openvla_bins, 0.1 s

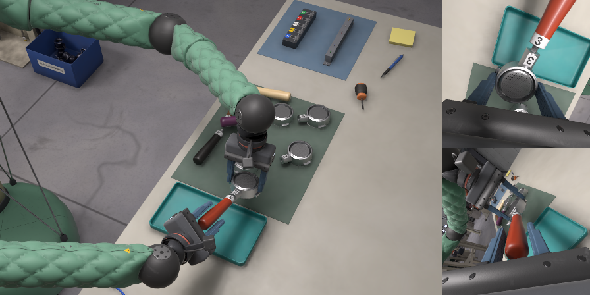R -19 154 1343, 52 -41 75, 55 83 7, 39. L 60 83 1448, -8 76 64, -93 -29 23, 69. Camera 1291, -3 -64 -77

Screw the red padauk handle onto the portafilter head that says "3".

128 128 128 105 146 94 90 128 128 128 128 128 128 136
